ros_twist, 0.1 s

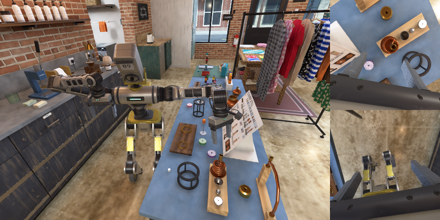R 314 -136 281, 0 0 -100, 0 -100 0, 110. L 460 479 228, 21 12 -97, 51 -86 0, 78. Base. Camera 1055 243 751, -86 -5 -51, -3 100 -4

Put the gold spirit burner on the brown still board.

right_twist: {linear: {x: -0.001, y: 0.007, z: -0.002}, angular: {x: 0.00, y: 0.00, z: 0.00}}
right_gripper: {position: 0.110}
left_twist: {linear: {x: 0.000, y: 0.000, z: 0.000}, angular: {x: 0.00, y: 0.00, z: 0.00}}
left_gripper: {position: 0.078}
cmd_vel: {linear: {x: 0.043, y: 0.002}, angular: {z: -0.28}}
